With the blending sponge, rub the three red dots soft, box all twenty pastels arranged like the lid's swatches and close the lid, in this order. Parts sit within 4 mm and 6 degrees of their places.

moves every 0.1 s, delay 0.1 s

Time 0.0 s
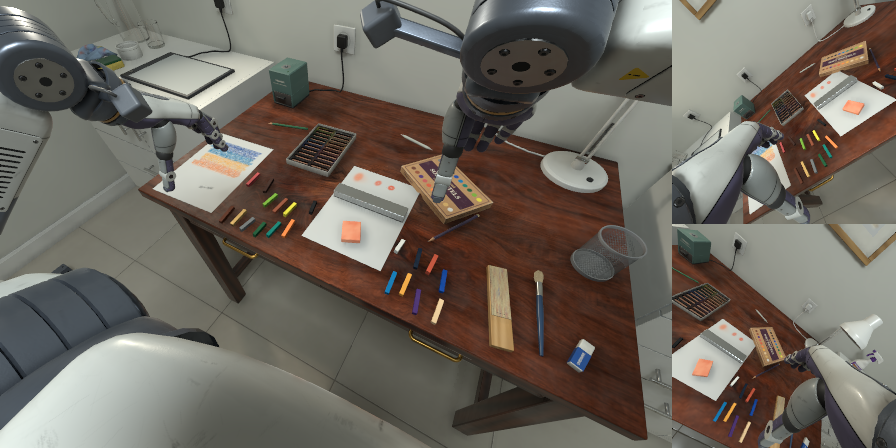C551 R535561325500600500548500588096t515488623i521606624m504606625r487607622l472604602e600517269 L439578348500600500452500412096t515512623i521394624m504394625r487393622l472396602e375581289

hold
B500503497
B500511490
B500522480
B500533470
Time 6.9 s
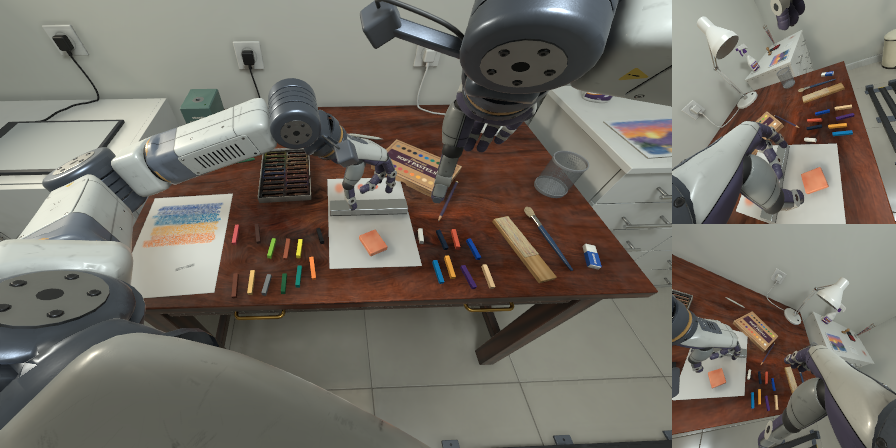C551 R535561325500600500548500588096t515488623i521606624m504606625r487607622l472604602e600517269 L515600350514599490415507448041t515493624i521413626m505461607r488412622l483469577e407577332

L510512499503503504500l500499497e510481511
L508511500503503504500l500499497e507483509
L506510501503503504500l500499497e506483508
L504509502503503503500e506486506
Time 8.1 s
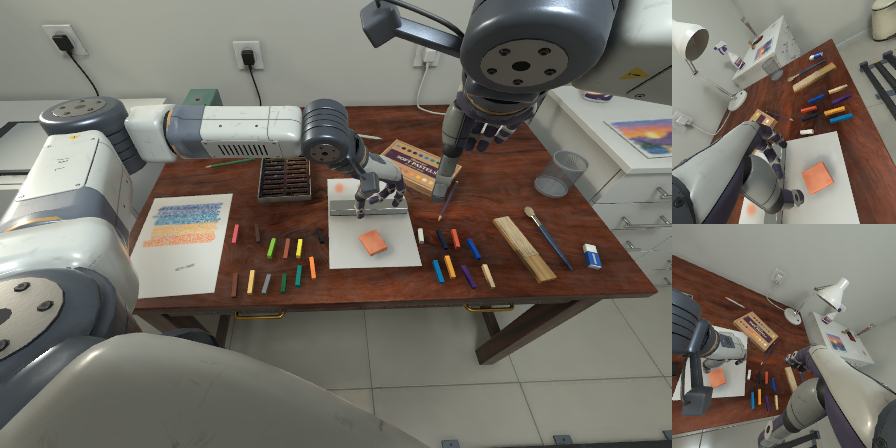C551 R535561325500600500548500588096t515488623i521606624m504606625r487607622l472604602e600517269 L519611352501600499411500455041t515493624i521413626m505461607r488412622l483468572e414561340

hold
L500500500
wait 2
L500502501
L500510501
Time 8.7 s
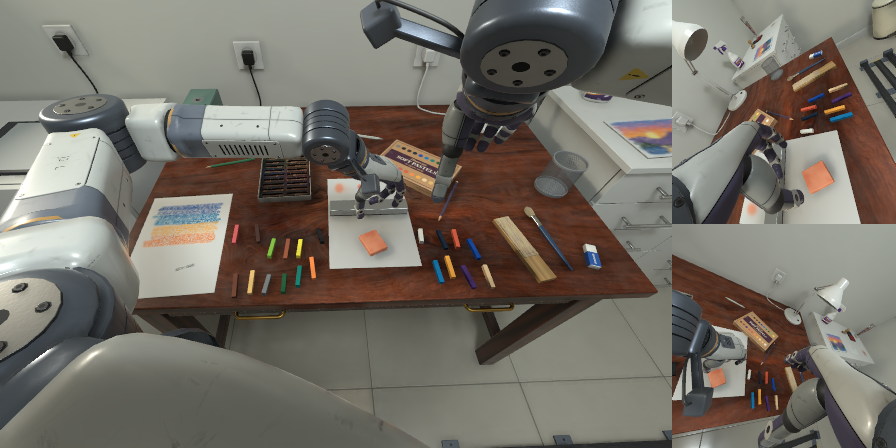C551 R535561325500600500548500588096t515488623i521606624m504606625r487607622l472604602e600517269 L519611352500600500411500455041t515493624i521413626m505461607r488412622l483468572e414560340

L500521501
L500533501
L500538502
L500534501
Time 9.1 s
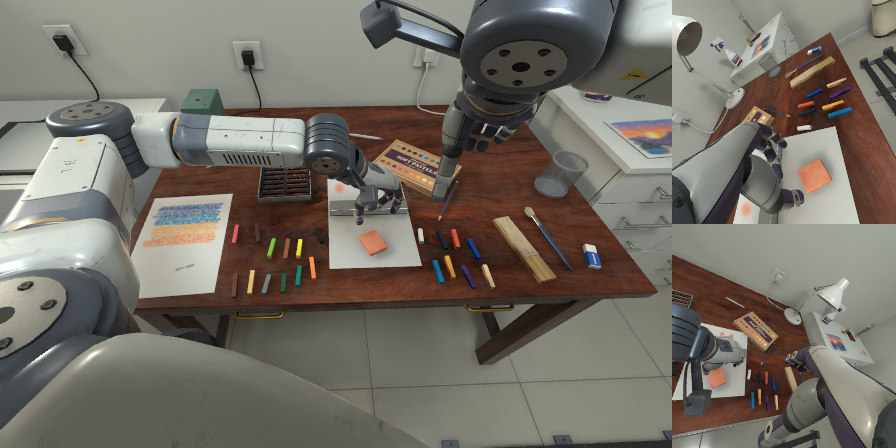C551 R535561325500600500548500588096t515488623i521606624m504606625r487607622l472604602e600517270 L519618353500600500411500455041t515493624i521413626m505461607r488412622l483468572e414563340

L500525501
L500515501
L500507500
L500502500
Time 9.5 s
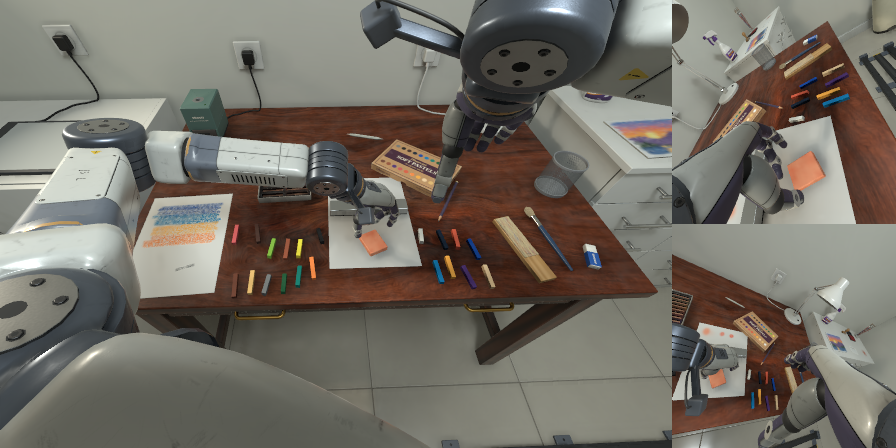C551 R535561325500600500548500588096t515488623i521606624m504606625r487607622l472604602e600517269 L519629353500600500410500455041t515493624i521413626m505461607r488412622l483468572e415569339

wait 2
L500500500
L500501500
L501505497500501500500
L503510494
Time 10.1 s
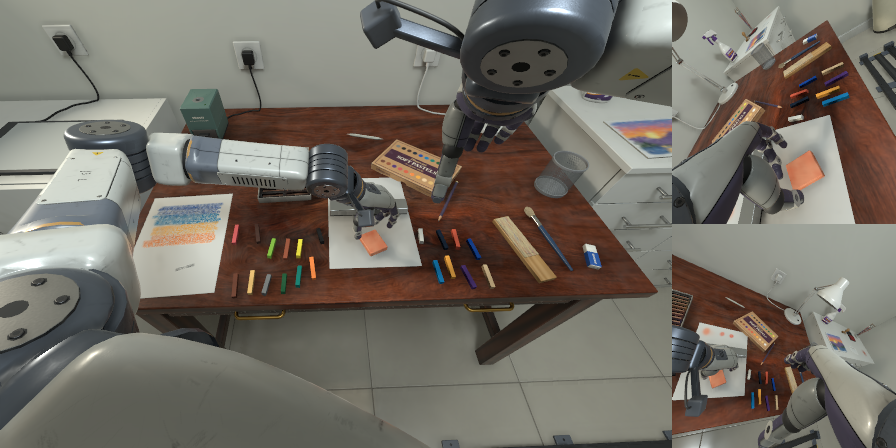C551 R535561325500600500548500588096t515488623i521606624m504606625r487607622l472604602e600517269 L519630353500600500410500456041t515493624i521413626m505461607r488412622l483468572e415569339

L504516492500501500500
L505519491500501500500
L503517494e506505501
L502512497500501500500e503502501
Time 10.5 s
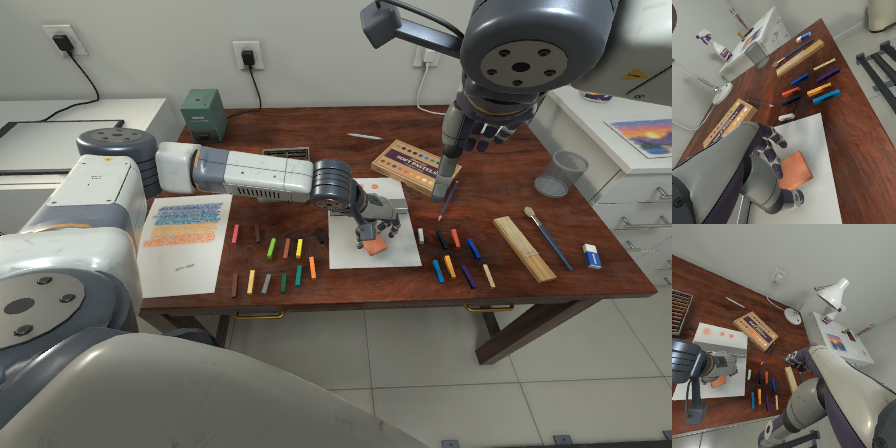C551 R535561325500600500548500588096t515488623i521606624m504606625r487607622l472604602e600517269 L521636350500600500410500457041t515493624i521413626m505461607r488412622l483468572e417572339

L500506500
hold
hold
hold
L500501500
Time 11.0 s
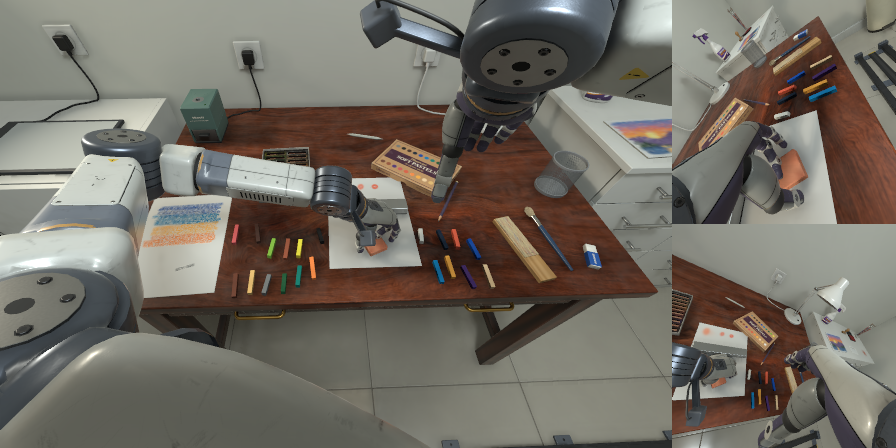C551 R535561325500600500548500588096t515488623i521606624m504606625r487607622l472604602e600517269 L521638350500600500410500457041t515493624i521413626m505461607r488412622l483468572e418572339

L500503500
L500505500
L500505500
L500505500
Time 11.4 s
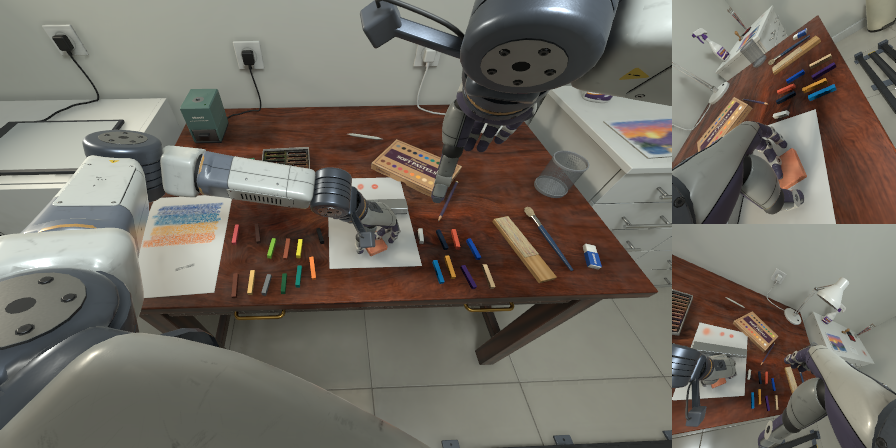C551 R535561325500600500548500588096t515488623i521606624m504606625r487607622l472604602e600517269 L521640350500600500409500458041t515493624i521413626m505461607r488412622l483468572e418573339

L500500500
hold
hold
hold
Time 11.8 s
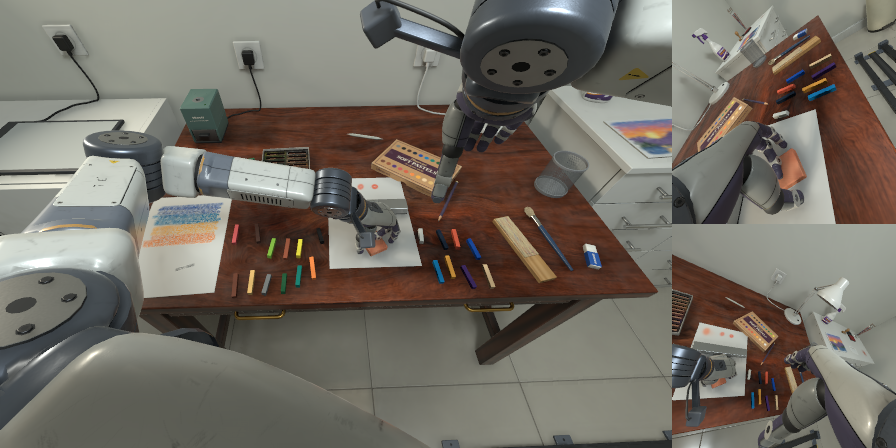C551 R535561325500600500548500588096t515488623i521606624m504606625r487607622l472604602e600517269 L521640350500600500409500457041t515493624i521413626m505461607r488412622l483468572e418573339

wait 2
Lt500482500i500510500r500511500
Lt500480500i500512500r499511500
Li500512500r499510500
Li500511500r500509500
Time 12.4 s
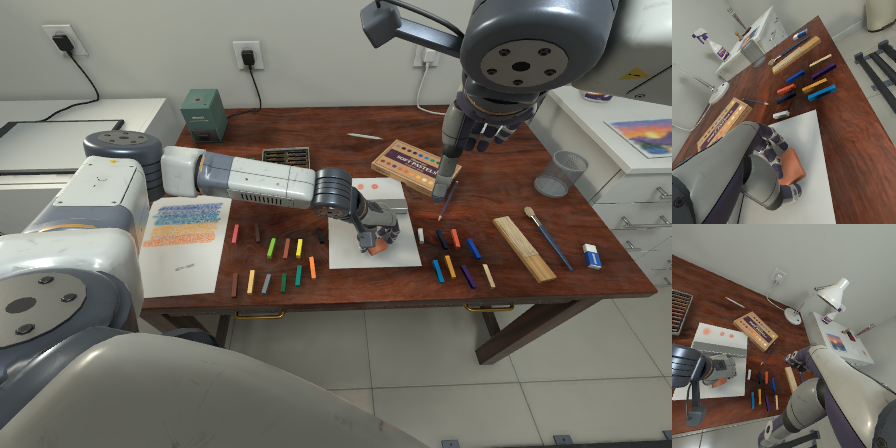C551 R535561325500600500548500588096t515488623i521606624m504606625r487607622l472604602e600517269 L521639350500600500409500457026t515481625i521419626m505461607r487420622l483468572e418573339

Li500511500r501509500
Li500510499r501508500
hold
hold
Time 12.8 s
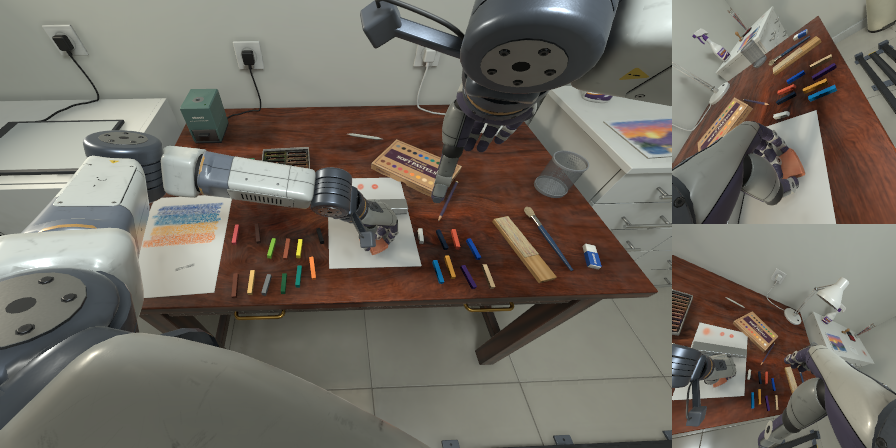C551 R535561325500600500548500588096t515488623i521606624m504606625r487607622l472604602e600517270 L521639350500600500410500457017t515476625i521427626m505461607r488430622l483468572e418573339

hold
R507500496 L500491500
R516500491 L500480502
R531500483 L504467515
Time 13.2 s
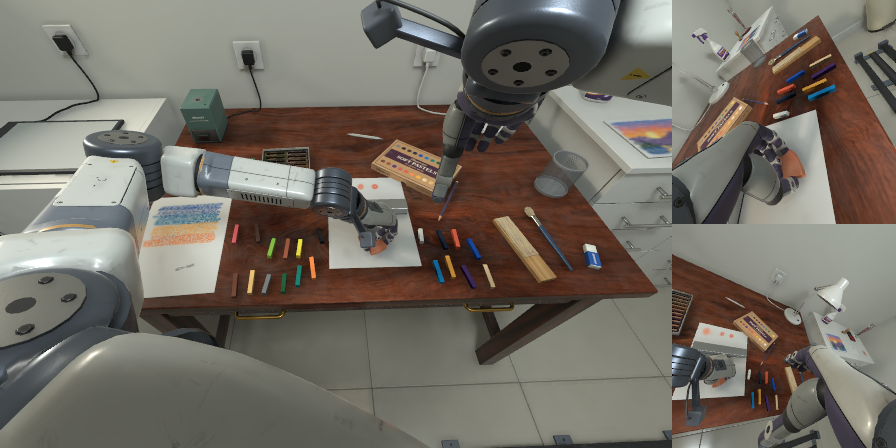C551 R536561325500600500548500588096t515488623i521606624m504606625r487607622l472604602e601517269 L521639350500600500410500457015t515476625i521430626m505461607r488432622l483468572e418573339

R544500477 L506463531
R552500473 L510471552
R554500472 L512487564
R553500472 L513497572e529495511
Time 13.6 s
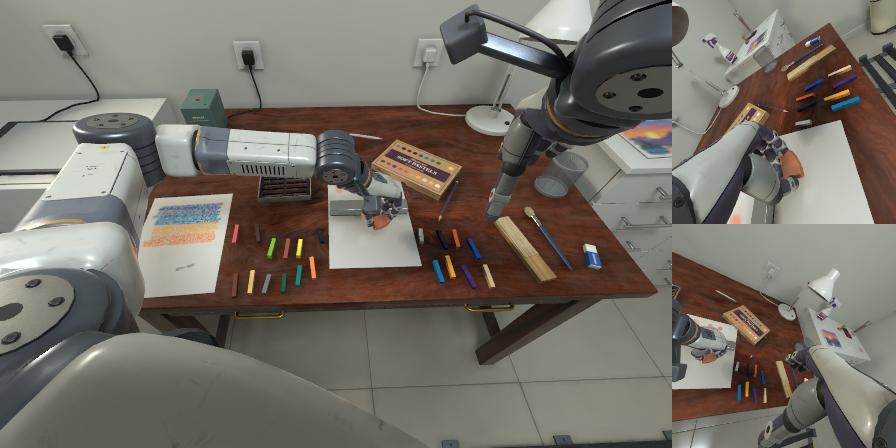C551 R552561316500600500548500588096t515488623i521606624m504606625r487607622l472604602e614520256 L523626361500600500410500457015t515476625i521431626m505461607r488432622l483468572e419567341

R551500473 L512502573e534498511
R545500475 L511510567
R539501478 L510520557
R530500484 L506530536
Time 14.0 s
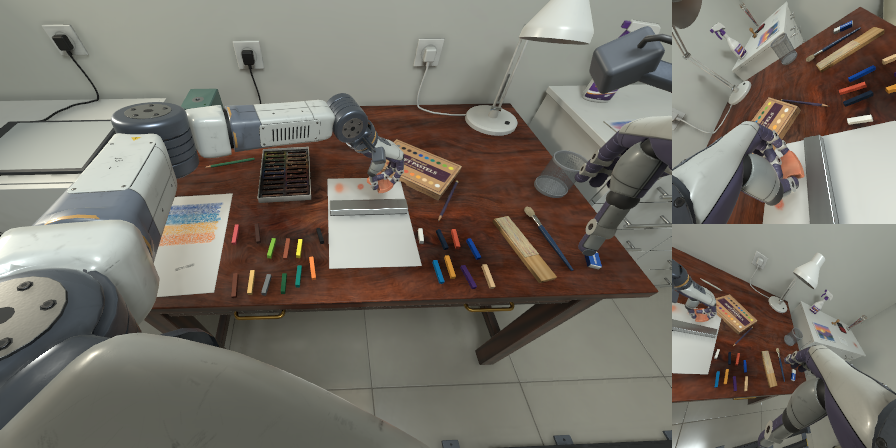C551 R574560304500600500548500588096t515488623i521606624m504606625r487607622l472604602e629528230 L528627392500600499409500458015t515476625i521431626m505461607r488432622l483468572e437568346

R521500490 L502534516
R511499494 L499527503
R505500497 L499515500
R502500499
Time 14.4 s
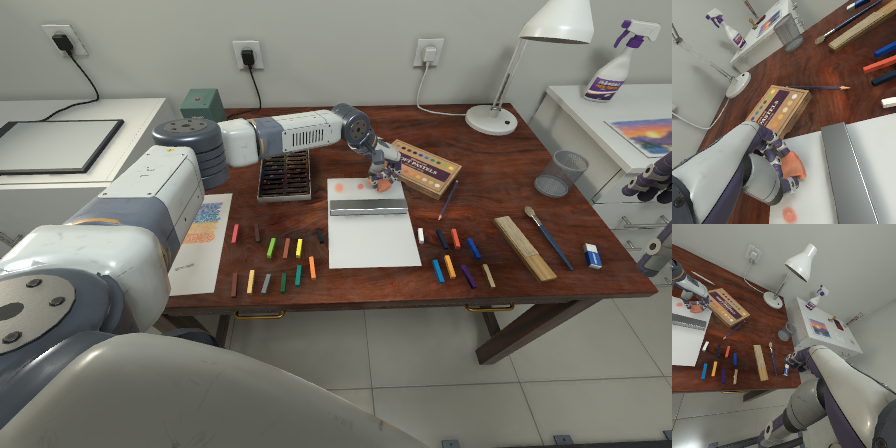C551 R582560300500600500548500588096t515488623i521606624m504606625r487607622l472604602e631531223 L530638399500600499409500458015t515476625i521431626m505461607r488432622l483468572e441573345

hold
hold
hold
hold
Lm500493507
